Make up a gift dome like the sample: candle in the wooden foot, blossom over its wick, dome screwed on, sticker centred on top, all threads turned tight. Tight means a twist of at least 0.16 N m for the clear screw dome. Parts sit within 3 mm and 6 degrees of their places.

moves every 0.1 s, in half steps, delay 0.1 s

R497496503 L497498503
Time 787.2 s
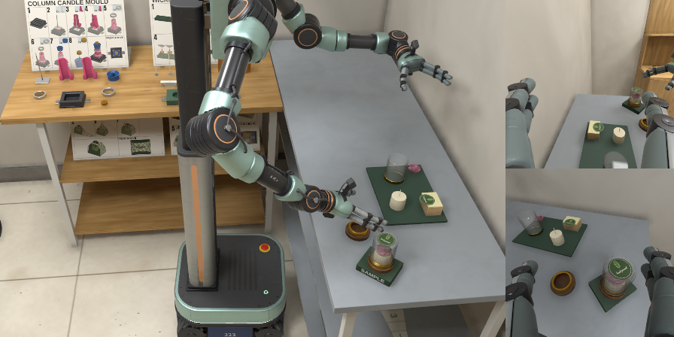C542 R585782528579550536542498409126t500425646i512574647m488574647e483697500 L643746634524507403403507476126t500575645i512426647m488426647e549731690

B500500497
B498501490
B496502480
R494496501 B494503470
B493504461
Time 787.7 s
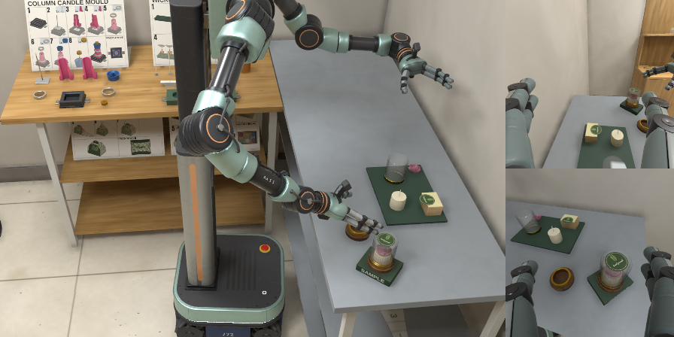C542 R581782524580550533539498408126t500425646i512574647m488574647e479697500 L642746628520507402402507480126t500575645i512426647m488426647e550731689

B491505452
B490506444
B489507436
B488507432
B486508425
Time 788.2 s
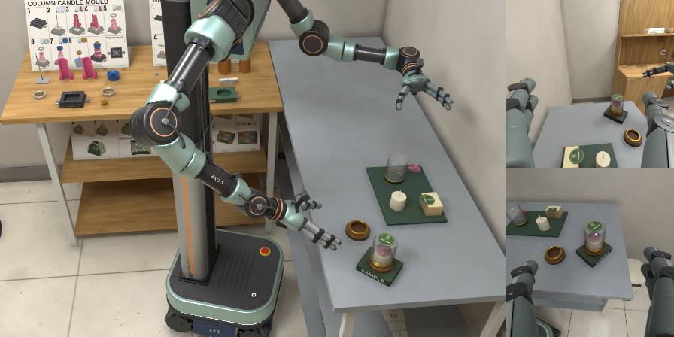C542 R552782511585550516520498402126t500425646i512574647m488574647e450697506 L633746600501507400400507500126t500575645i512426647m488426647e555731678

B486509422
B486509420
B485509418
B485509417
B486509419
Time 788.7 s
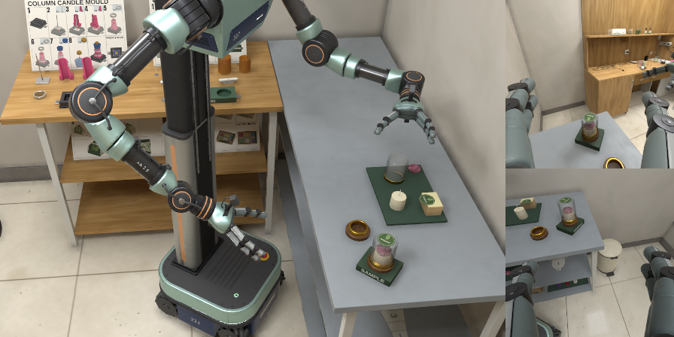C542 R507782501586550490490498401126t500425646i512574647m488574647e409697526 L610746563471507404405507529126t500575645i512426647m488426647e559731661

B487508424
B487507427
B487507430
B489507436
B490506444
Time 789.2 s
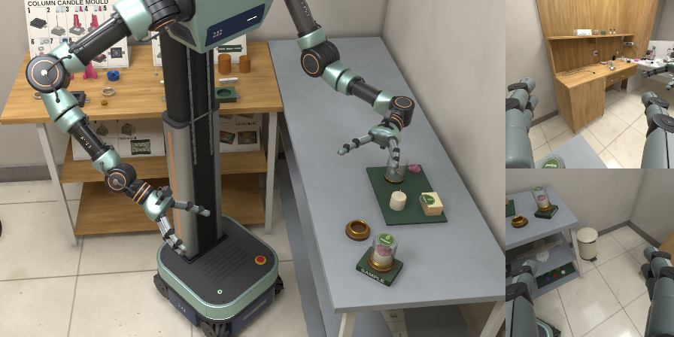C542 R464782505580550467463498407126t500425646i512574647m488574647e375697557 L580746536446507416416507554126t500575645i512426647m488426647e558731644

B492505453
B493504462
B495503471
B496502480
B498501490
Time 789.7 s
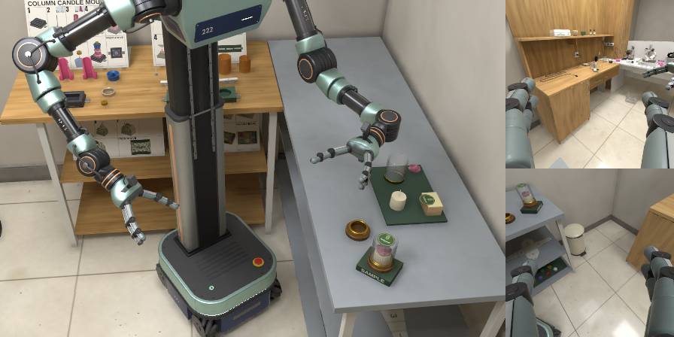C542 R441782512574550455450498414126t500425646i512574647m488574647e361697579 L561746525434507425425507566126t500575645i512426647m488426647e555731634

hold
hold
hold
R500502503e500506500 L500504503
R499516504e500520500 L499516504e501518498
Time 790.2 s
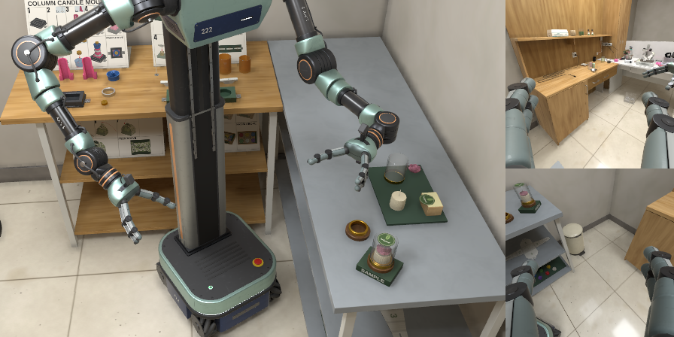C542 R440782512574550455449498414126t500425646i512574647m488574647e359697581 L560746524434507426426507567126t500575645i512426647m488426647e554731633

R499532504e500538503 L499532504e501534498
R500546503e502556510 L500546503e503540497
R502550501e505562512 L500550503e503540497
R500546503e502552507 L500546503e501540498
R500540503e502544501 L502540504e501540498
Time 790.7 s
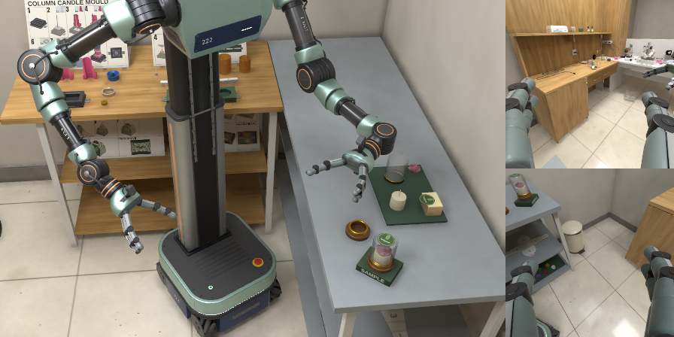C542 R440794512574550455449498414126t500425646i512574647m488574647e360708583 L560757524434507426426507567126t500575645i512426647m488426647e554739633

R500536503e500538497 L502536504e501540498
R500532503e498532493 L500532503e501540498
R500522503e494514482 L500522503e500540500
L500508503
hold
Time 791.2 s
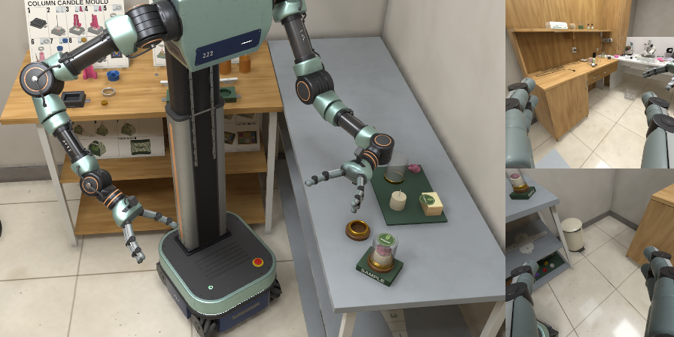C542 R440802512574550455449498414126t500425646i512574647m488574647e359717582 L560766524434507426426507567126t500575645i512426647m488426647e554750633

hold
hold
hold
L509506515501492498500t500494500i500506500m500506500
L518512528505484497500t500488500i500512500m500512500
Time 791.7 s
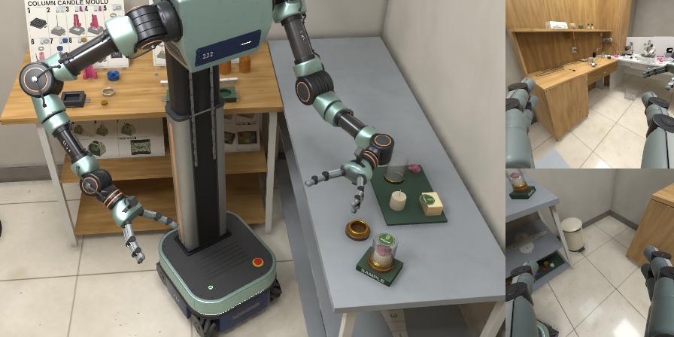C542 R440802512574550455449498414126t500425646i512574647m488574647e359717581 L560766525434507425426507566126t500575645i512426647m488426647e554751633

L528520544509476495500t500488500i500512500m500512500
L533522554509470495500t500490500i500511500m500511500
L537526559512468495500t500493500i500511500m500511500
L538526557512466495500t500495500i500511500m500511500
L539526556511466496500t500495500i500511500m500511500
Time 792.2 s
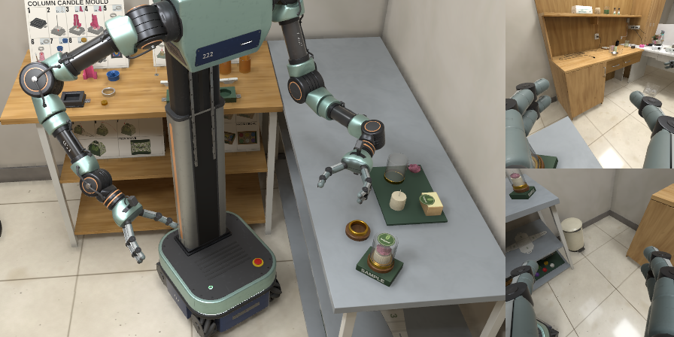C542 R440802512574550455449498414126t500425646i512574647m488574647e359717581 L569772537455518412412506547097t500559646i512445647m488445647e549760650

L538528555513466497500t500494500i500511500m500511500
L538528555514466499500t500492500i500510500m500510500
L538526555514466499500t500492500i500504500m500504500
L537526556513466500500t500491500i500504500m500504500
L538528557513466500500t500491500
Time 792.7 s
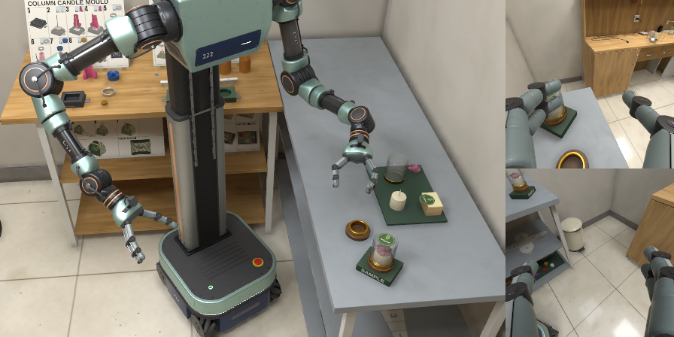C542 R440802512574550455449498414126t500425646i512574647m488574647e359717581 L580780551485531406402504517075t500549646i512457647m488457647e544765669

L539528556513464500500t500496499i500507499m500507499
L539526553513464500500t500501500i500501500m500501500
L538526555513464503500t500497500i500502500m500502500
L540528559513464503500t500498500i500498500m500498500
L541530557515464504500
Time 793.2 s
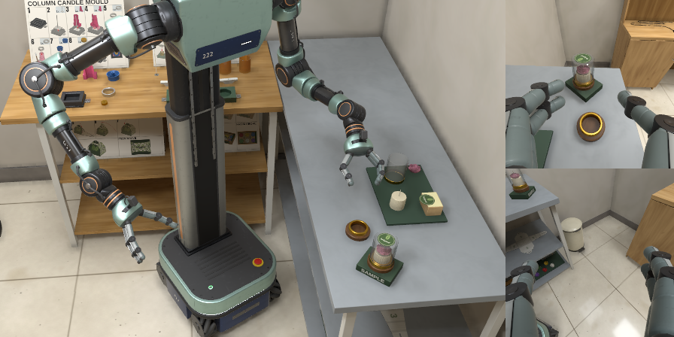C542 R440802512574550455449498414126t500425646i512574647m488574647e359717581 L592788565515542411401503485065t500543646i512461647m488461647e540765683

L541530557513464506500
L541528557512462507500
L542530558512460507500
L544530557514462509500
L544530557514462509500
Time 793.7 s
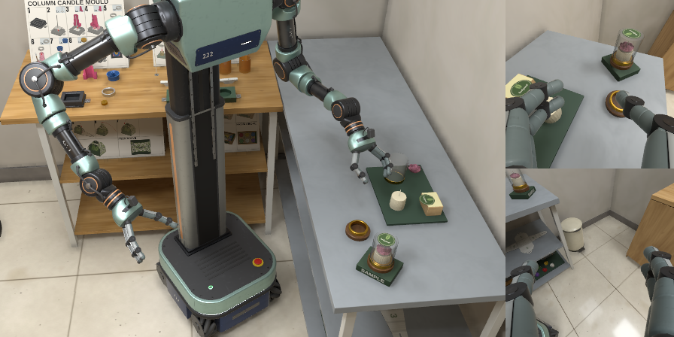C542 R440802512574550455449498414126t500425646i512574647m488574647e359717581 L603797580540554426412501453065t500542646i512460646m488460646e537764690

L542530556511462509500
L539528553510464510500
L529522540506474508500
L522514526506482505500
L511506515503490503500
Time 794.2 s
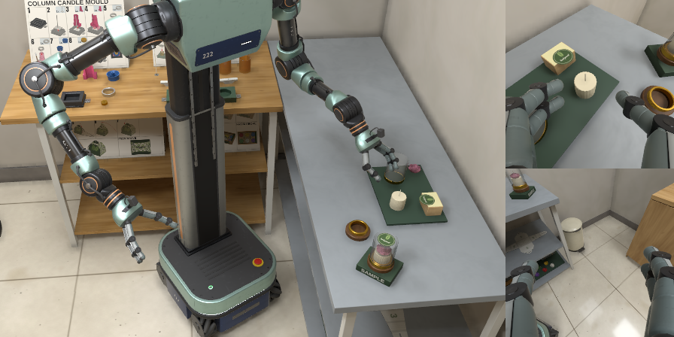C542 R440802512574550455449498414126t500425646i512574647m488574647e359717581 L614804593554563445429500430065t500542646i512460646m488460646e539764692

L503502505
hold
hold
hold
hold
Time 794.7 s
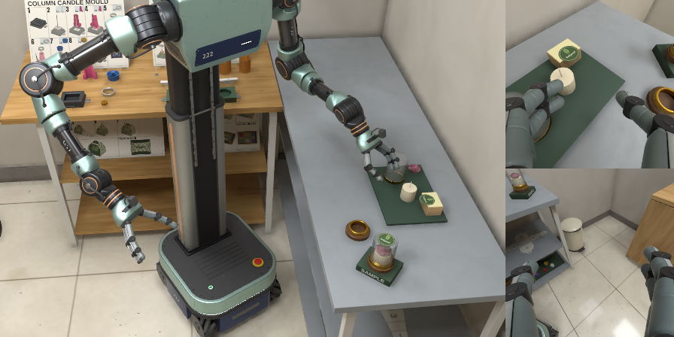C542 R440802512574550455449498414126t500425646i512574647m488574647e359717581 L615805594555564447431500428065t500542646i512460646m488460646e539764692

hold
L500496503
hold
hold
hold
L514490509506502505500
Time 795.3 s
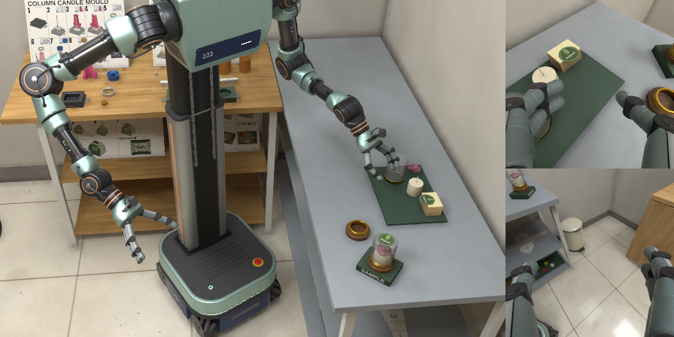C542 R440802512574550455449498414126t500425646i512574647m488574647e359717581 L615804594555564447431500428065t500542646i512460646m488460646e540764692

L530480517511506512500
L548474524516510516500
L560478528522512521500
L565488531523512522500
R500498503 L567502532525514523500
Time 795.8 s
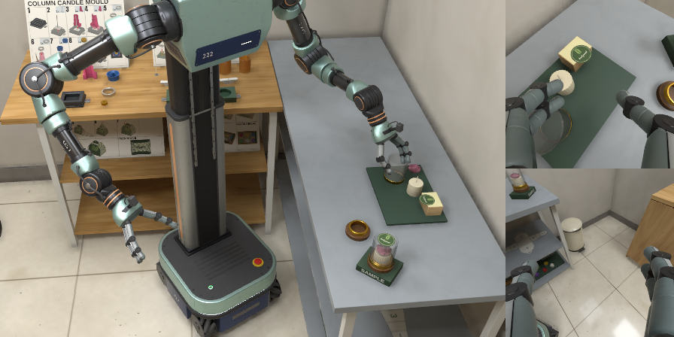C542 R440802512574550455449498414126t500425646i512574647m488574647e359717581 L625800599542578453426500433065t500542646i512460646m488460646e556758694

L563526531525514520500
L558542524522512518500
L539552509514506511500
L525554495508502506500
L517552488
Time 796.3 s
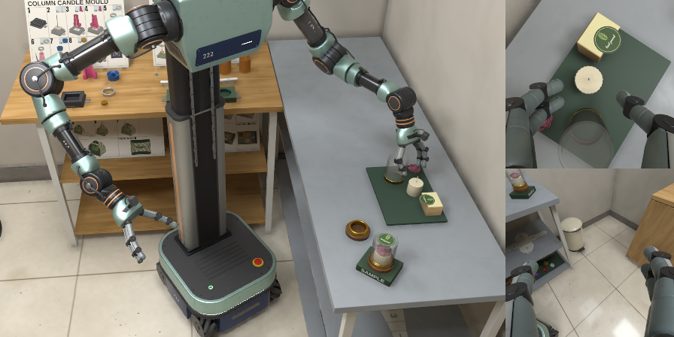C542 R440802512574550455449498414126t500425646i512574647m488574647e359717581 L639810604525590465420499441065t500542646i512460646m488460646e571753685

L514546486501500498500
L510540485
L507532488
L505516494
L500504500500500500500
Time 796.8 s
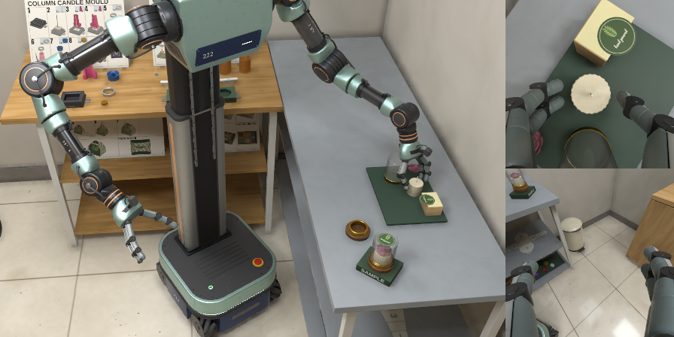C542 R440802512574550455449498414126t500425646i512574647m488574647e359717581 L642822600525591466419500441065t500542646i512460646m488460646e571754674

hold
hold
L500498503t500496500i500504500m500504500
Lt500488500i500512500m500512500
Lt500488500i500512500m500512500
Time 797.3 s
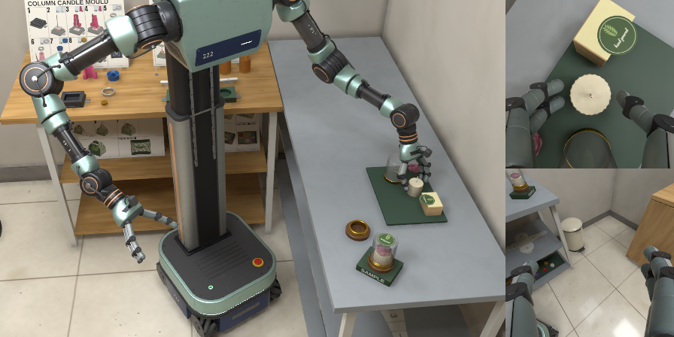C542 R440802512574550455449498414126t500425646i512574647m488574647e359717581 L642822600525591466419500441061t500540646i512461646m488461646e570754673

Lt500488500i500512500m500512500
Lt500497499i500502500m500502500
Lt500494498i500504499m500503499
Lt500490497i500507498m500506498
Lt500489497i500508498m500507498
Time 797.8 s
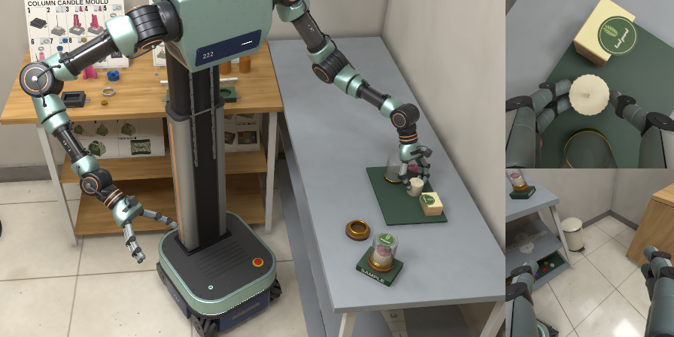C542 R440802512574550455449498414126t500425646i512574647m488574647e359717581 L643822600525591466419500441043t500530645i512470647m488471647e571754673

L499494502t500489497i500509498m500508498
L496476499
L489458494500502500500
L466458475500508500500i500510498
L440470453500514500500
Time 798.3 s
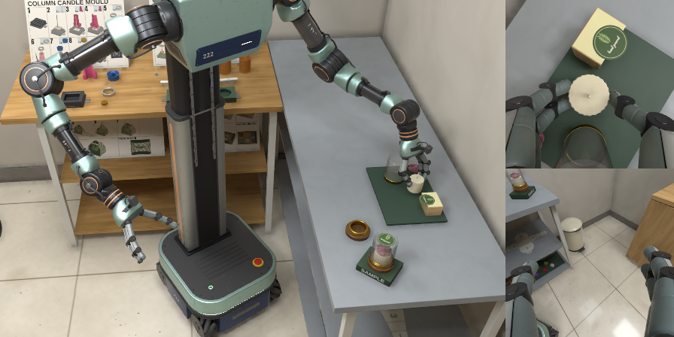C542 R440802512574550455449498414126t500425646i512574647m488574647e359717581 L641816599525591466419500442041t500529645i512471646m488472646e571754675

L423482439500518500500
L420490437500520500500
L419492435500520500500
L421492435499520502500
L421492435499520502500
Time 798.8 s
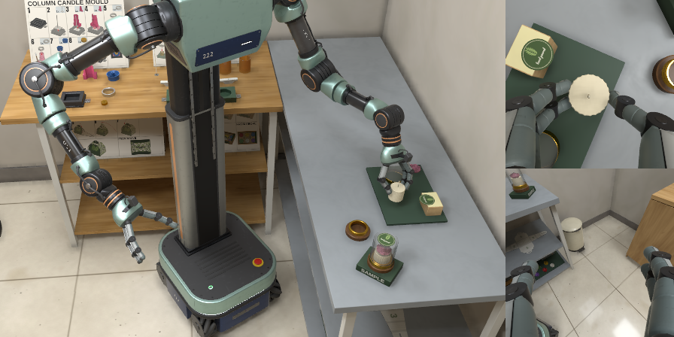C542 R440802512574550455449498414126t500425646i512574647m488574647e359717581 L620813582519591462410500456041t500529645i512471646m488472646e561759668

L419492435500520500500
L420492437500518500500
L420492437499518502500
L423494436499520502500
L431496445500518500500
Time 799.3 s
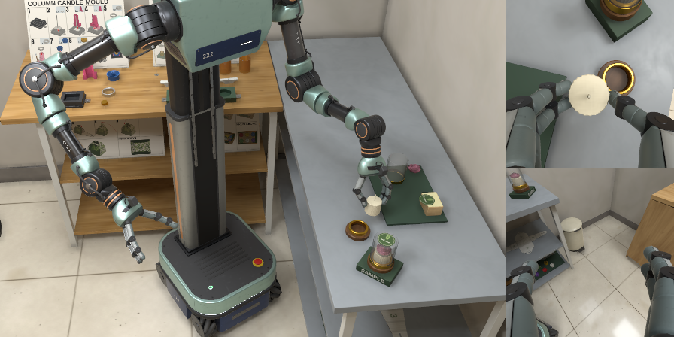C542 R440802512574550455449498414126t500425646i512574647m488574647e359717581 L599811564511591459404500473041t500529645i512471646m488472646e547762654

L451510462500512500500
L474520481500506500500
L493516496
hold
hold
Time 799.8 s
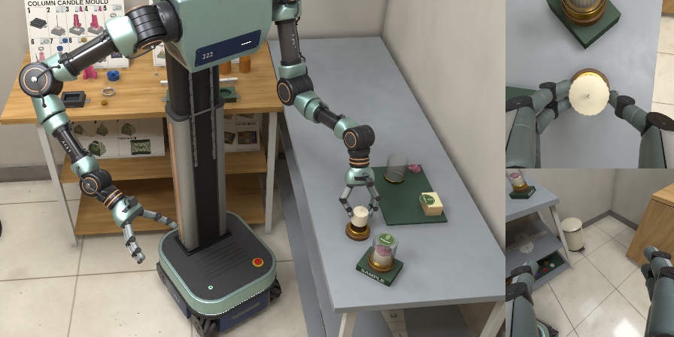C542 R440802512574550455449498414126t500425646i512574647m488574647e359717581 L590814557508591459402500480041t500529645i512471646m488472646e540762647

hold
L500506497
L501516493
L501518493
L501514498
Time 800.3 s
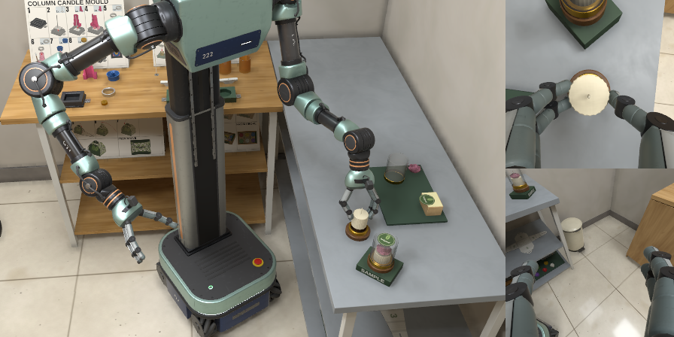C542 R440802512574550455449498414126t500425646i512574647m488574647e359717581 L590817556508591459402500480041t500529645i512471646m488472646e540761646

L500514503
L502516504
L500518503
L500516503
L500508503
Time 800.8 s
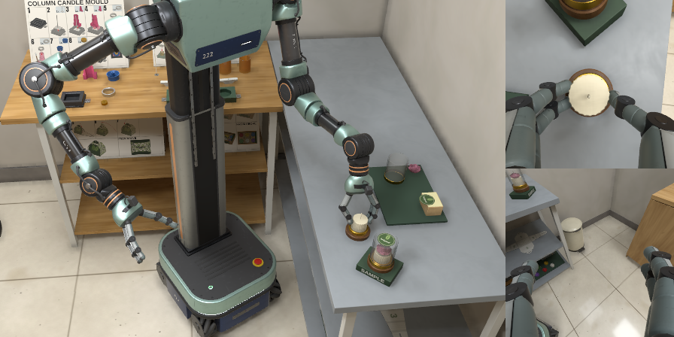C542 R440802512574550455449498414126t500425646i512574647m488574647e359717581 L590821555508591459402500480041t500529645i512471646m488472646e541761645

L500502503
hold
hold
L500500503t500495499i500505499m500504499
Lt500501500i500501500m500501500
Lt500501500i500498500m500498500
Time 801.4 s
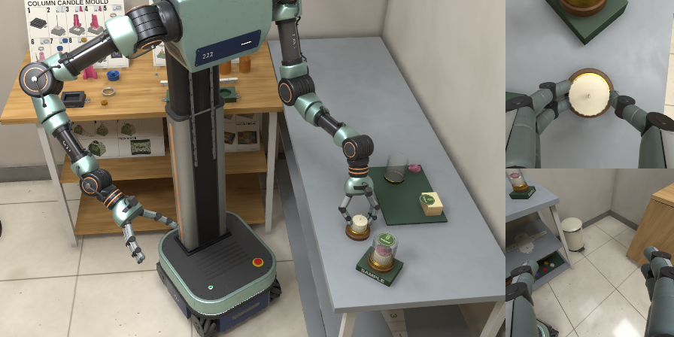C542 R440802512574550455449498414126t500425646i512574647m488574647e359717581 L590822555508591459402500480042t500530645i512471646m488472646e541761645

L500498503t500502500i500497500m500497500
L500496503t500503500i500496500m500496500
L500490503t500503500m500496500
L498474509
L498458519t500502500i500498500
L506440531497500500500
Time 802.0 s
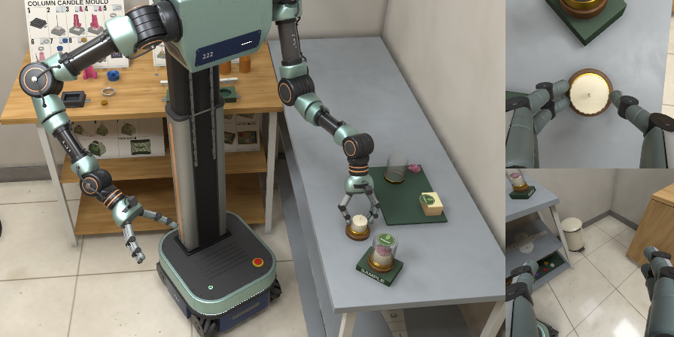C542 R440802512574550455449498414126t500425646i512574647m488574647e359717581 L590820556508591459402500480050t500534645i512467647m488467646e540761646

L515424541496500499500i500499500
L529418553494500498500
L537418559493500496500
L541418563491500495500
L541422563491500495500
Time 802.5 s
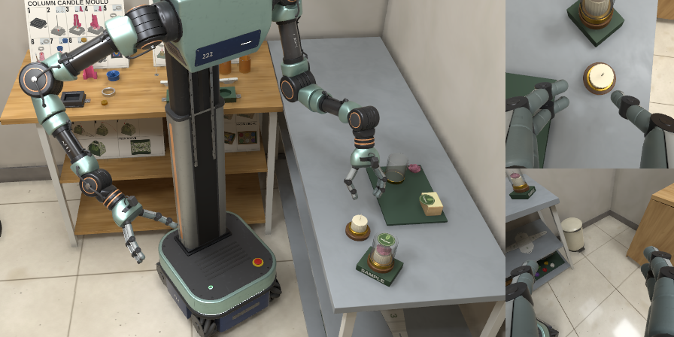C542 R440802512574550455449498414126t500425646i512574647m488574647e359717581 L595801567510589455402501480052t500535645i512466646m488466646e544764658

L545426568490500497500
L548434574490500497500
L552448579489500494500
L553462583489500494500
L553476583488500495500
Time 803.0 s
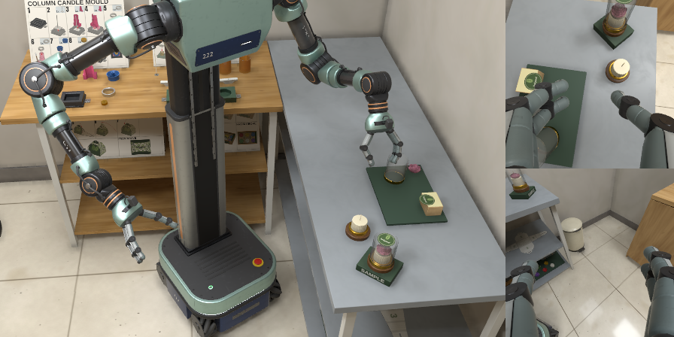C542 R440802512574550455449498414126t500425646i512574647m488574647e359717581 L607783585514584447402504480052t500535645i512466646m488466646e563758683

L552486582488500495500
L552496579489500494500
L548506576491500492500
L550516575491500492500
L550528575489500494500
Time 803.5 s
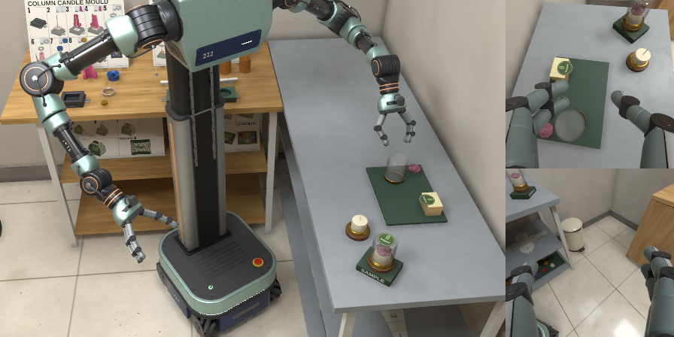C542 R440802513574550455449498414126t500425646i512574647m488574647e359717581 L621780606519577440402507479052t500535645i512466646m488466646e582727715

L553540577488500493500
L543546567491500492500
L537548556492498494500
L533552551492498494500
L532558550494498495500
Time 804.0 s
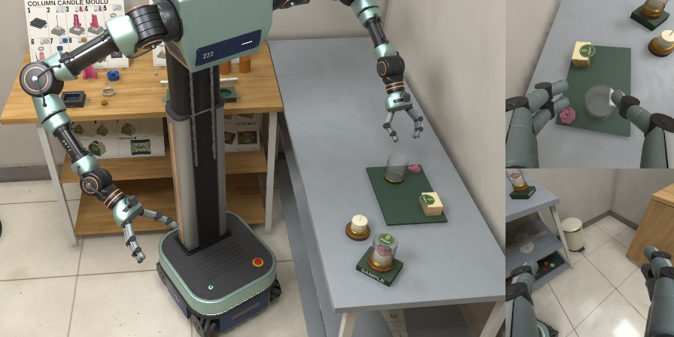C542 R440802512574550455449498414126t500425646i512574647m488574647e359717581 L634791624523571433403511478052t500535645i512466646m488466646e588706721

L530562548494500495500
L532566550494500495500
L533570551494500495500
L528566539495500493500
L517554517
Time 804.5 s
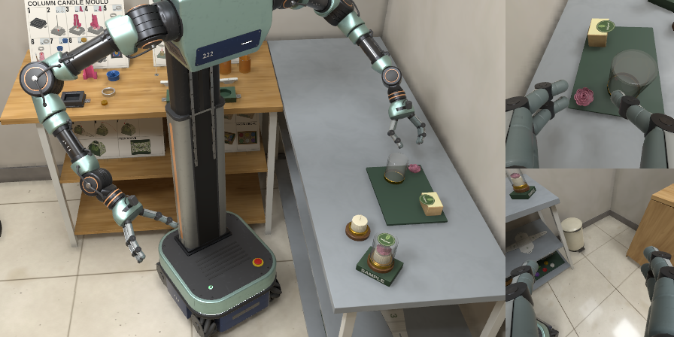C542 R440802513574550455449498414126t500425646i512574647m488574647e359717581 L643808637526566430404513476052t500535645i512466646m488466646e577727722

L507530501
L501512498500500500500
hold
hold
L500500500
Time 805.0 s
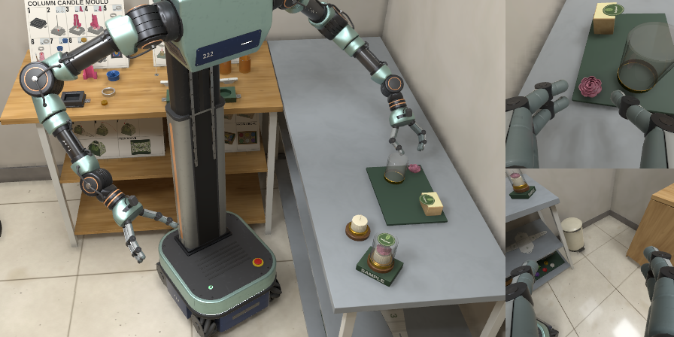C542 R440802512574550455449498414126t500425646i512574647m488574647e359717581 L645816638527564428404514476052t500535645i512466646m488466646e573736717

L506512489
L512528476
L514536467
L512538466
L509534471
